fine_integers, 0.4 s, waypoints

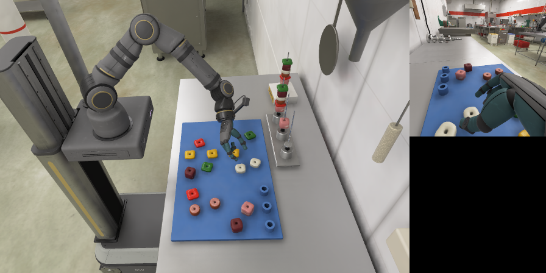R 521 -143 79, 55 -39 -73, -58 -81 0, 29, tips 13 10 105, 13 68 105, 6 36 62. Base. Camera 463 -767 794, -6 70 -71, 100 1 -7
52123,-14266,7864,26036,-8377,10204,2894,1308,1045,10466,1317,6787,10503,550,3611,6242,0,0,0

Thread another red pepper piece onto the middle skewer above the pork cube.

38511,-20363,6437,22024,-14034,8589,2867,1315,1035,10467,1329,6804,10510,552,3614,6215,13,15,-2
